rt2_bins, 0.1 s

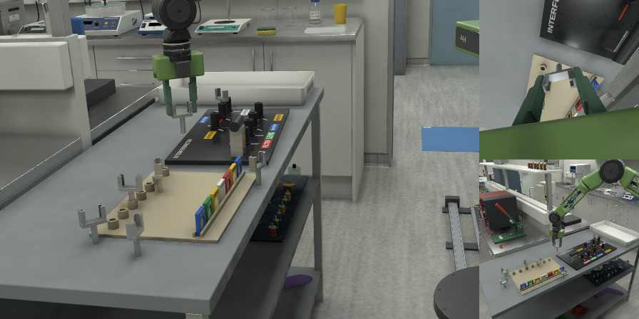R 993 202 146, 1 0 -100, -97 -24 -1, 47. Base. Camera 1026 1771 546, -10 -94 -32, -99 12 -6

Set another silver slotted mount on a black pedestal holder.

0 122 110 132 129 129 122 159 128 128 128
